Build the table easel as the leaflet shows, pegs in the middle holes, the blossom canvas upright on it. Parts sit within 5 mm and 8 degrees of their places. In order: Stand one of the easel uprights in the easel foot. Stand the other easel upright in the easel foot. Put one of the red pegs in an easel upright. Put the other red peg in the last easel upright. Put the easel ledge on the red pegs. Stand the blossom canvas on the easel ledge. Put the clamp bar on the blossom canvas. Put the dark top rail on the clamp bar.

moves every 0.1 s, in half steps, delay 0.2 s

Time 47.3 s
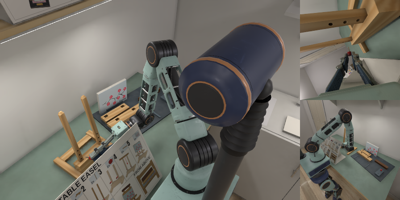C541 R452726412422530445533594505015e518616445

R491502502490522516500
R494502502493514511500
hold
hold
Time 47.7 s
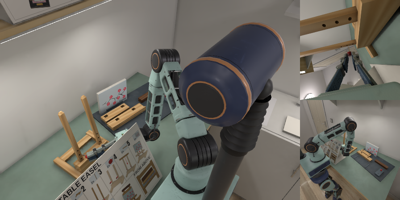C541 R449726412409513461518598491015e523630455

hold
hold
R500500500500502500500
hold
R500500500500500500500
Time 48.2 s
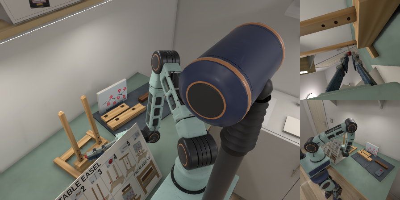C541 R449726412408512462517598489015e523632456

hold
hold
R500500497
R498500494
R495498491500502500500
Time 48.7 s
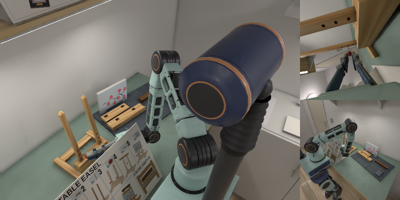C541 R449726412408512462517598489015e523632456

R494498489
R495500491
R497500492
hold
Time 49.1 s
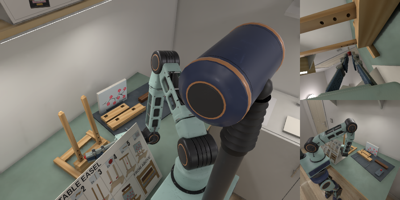C541 R448726410408512463517598489015e522632456

hold
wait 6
R498500501
R495500504498502501500
R494498505
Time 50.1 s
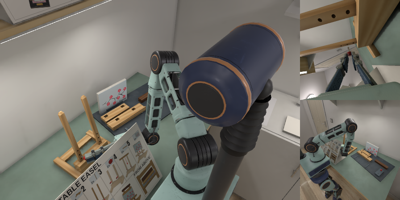C541 R448726410408512463517598489015e522633456

R494500505
R492500506501500502500
R491502505
R492502506
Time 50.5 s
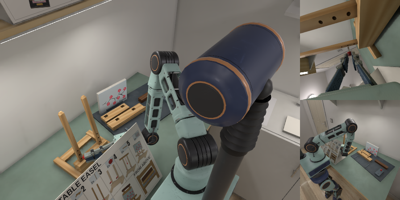C541 R447726410407511464516598488015e522633456

R492502506
R491502507
R491502507
R491502505
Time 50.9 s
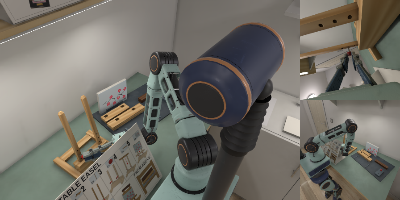C541 R445726412407510464515598489015e521634456

R491502505
R492502506
R492502506
R492502506
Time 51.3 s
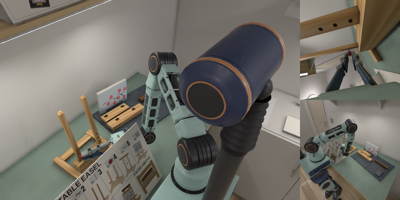C541 R443727413407510464515598489015e520634456

R492502503
R495502504
R497500502
R498500501
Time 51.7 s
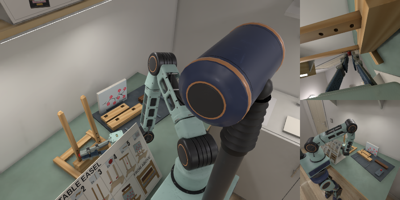C541 R441727414407510464515598489015e520634456

hold
hold
R500500500500500500514
hold
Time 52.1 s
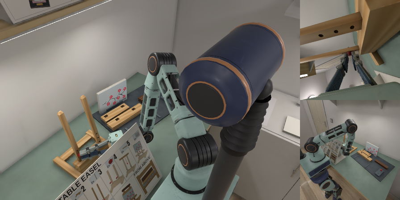C541 R441727414407510464515598489015e520635456

hold
hold
hold
hold
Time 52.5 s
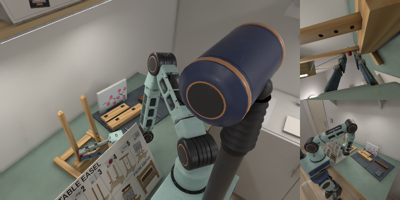C541 R441727414407510464515598489029e520635456

R505498496
R509498493
R517496492
R526494495503498500500
R543492507508496501500
R558492523513496500500
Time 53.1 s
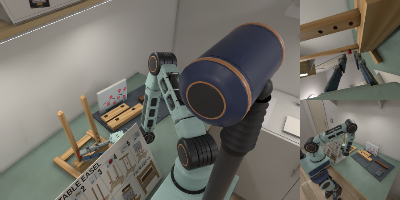C541 R443727413407510464515598489029e521634456

R570492544518492501500
R576494562524490504500
R579496578529488505500
R581498587531488504500
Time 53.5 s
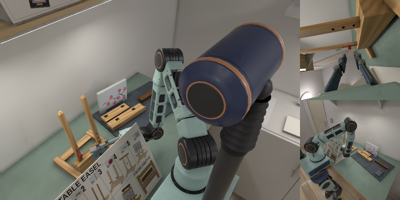C541 R455725418409514462515599499029e527628456

R577498592534488504500
R574500597534490504500
R569500601534490504500
R566500604534490501503
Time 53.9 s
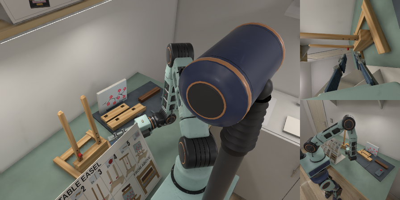C541 R472724435411520458512597522029e537623455

R561498604534492501500
R560496606534494501500
R560492606536496500500
R560488603536496500500
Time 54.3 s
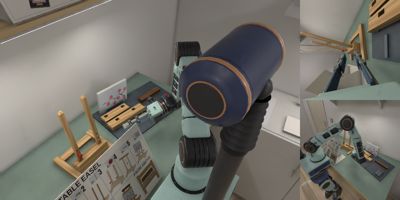C541 R487724457414529458508588546032e543621455

R560486600534496501500
R563484603534496501500
R564484602534496501500
R565486599534498499500
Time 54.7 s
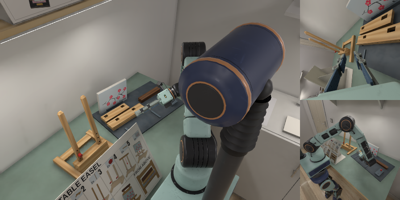C541 R500722480416540464505573568032e549622455

R568490599536498500500
R569494598537498499500
R568504599538498500500
R566512598540498499500
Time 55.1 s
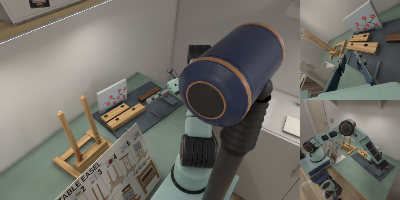C541 R515719501417548472503553584032e556626457

R564526598541498501500
R560536596541498501500
R550544583538500500500
R540542570533500500500
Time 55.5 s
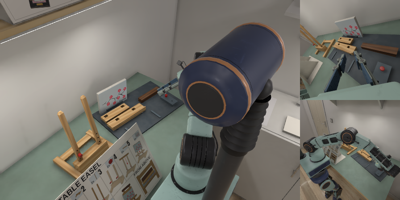C541 R530721522418555485500527596032e564638461

R528532552526500500500
R516522533516502500500
R505512516508502501500
hold
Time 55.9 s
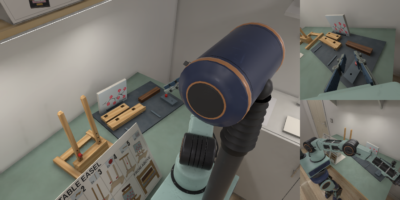C541 R539730537418557496498504600032e571654463

hold
hold
R500500500
hold
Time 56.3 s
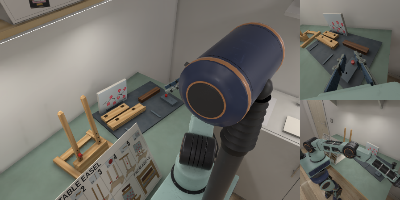C541 R540731539418557499499500600032e572656464

hold
R501506502
R503514500
R503526500500502500500
R504534502
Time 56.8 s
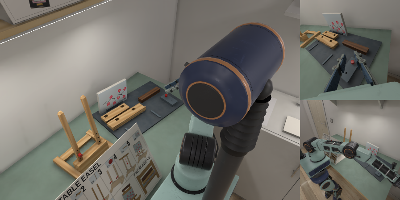C541 R540732540418557499499500600032e572656464

R503536500
R501532502
R500524500
R500516500
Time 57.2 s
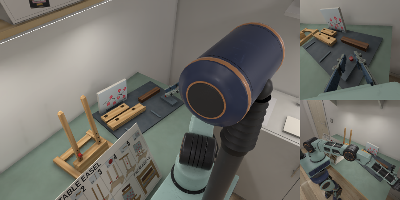C541 R541739539418557500500500600032e572661464

hold
hold
R501500502500500500468
hold
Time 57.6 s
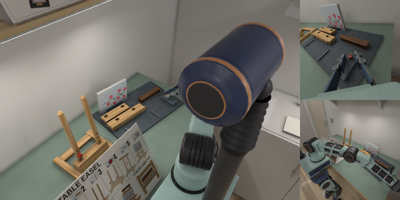C541 R541742540418557500500500600032e573665464

R500500500
hold
hold
hold
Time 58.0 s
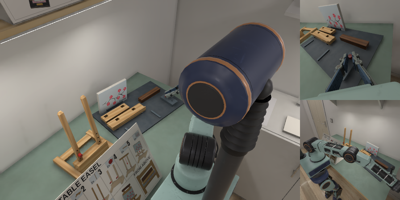C541 R541742540418557500500500600015e573665464

hold
hold
R500496500
R500492500
R500486500
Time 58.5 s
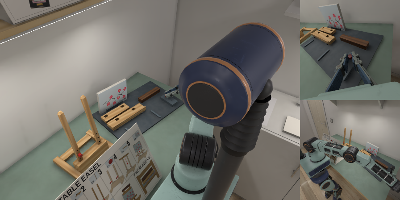C541 R541742540418557500500500600014e573665464

R500480500
R499470498
R496462495
R490454485504496502500
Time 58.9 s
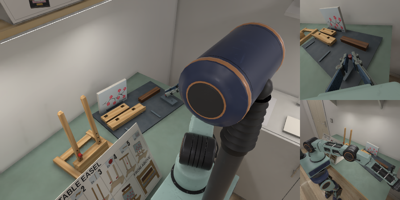C541 R541737540418557500500500600014e572660464

R484448470511490507500
R471444447515486513500
R459444428521482517500
R446452415525478519500e490418475
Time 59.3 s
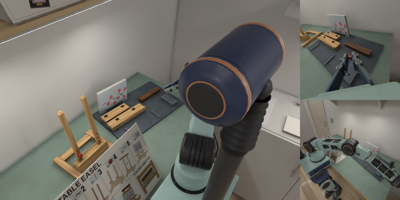C541 R538728535416554500496494600014e572650462

R437464407528474519500
R432482403529474521500
R431494399530474522500
R433506398530476522500
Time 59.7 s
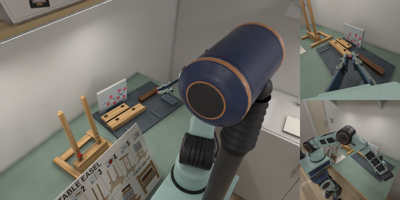C541 R526719516410543496483473595014e571631457

R436512398530476519500
R440514394530478519500
R444516389529478518500
R447512387529480518500
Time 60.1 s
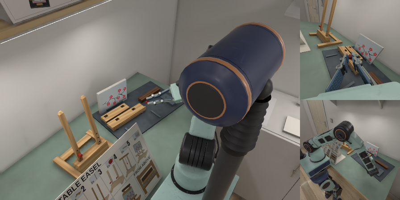C541 R511720494405530489474449582014e571625454

R450508387532480518500
R450506387532480518500
R449504390530480519500
R440504394530480519500
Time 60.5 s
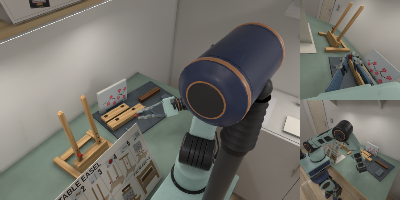C541 R499721470404521482473428564014e573624453

R431504402530482519500
R418508412532484518500
R411514425529486518500
R412516442525488516500
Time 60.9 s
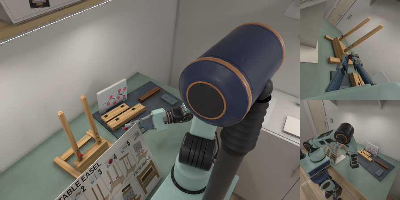C541 R485722448404512473477412542014e573628455

R421516458521490514500
R442514472516494508500
R463510486511496504500
R482504494
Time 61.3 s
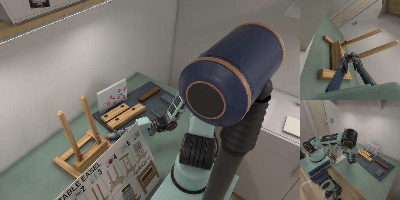C541 R467725436406506466486404523014e567638461

hold
hold
hold
hold
hold
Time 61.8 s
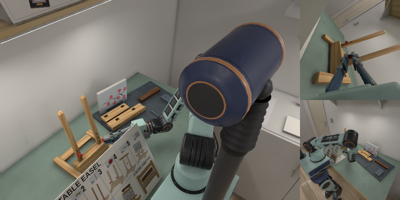C541 R464726435406506465486403520014e564641462

hold
R498500501
R497502502
R495502504500500503500
R494502505
R492502506
R491502507
